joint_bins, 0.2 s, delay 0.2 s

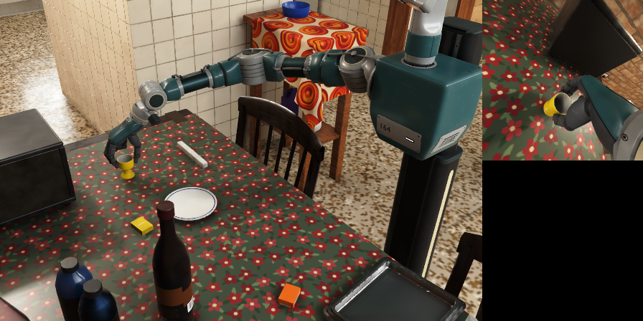R joints 58 69 -62 61 78 -46 6, 596 -572 52, 0 0 -100, 97 -26 0, 40, tips 15 21 124, 24 76 125, 6 75 124, -10 40 63, -21 39 57. Torso joints 627. Camera 1032 652 856, -49 -69 -54, -82 58 0

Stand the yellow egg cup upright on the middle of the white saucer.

130 129 129 131 127 125 129 64 128 128 128 128 128 128 128 128 128 128 128 127 128 128 127 128
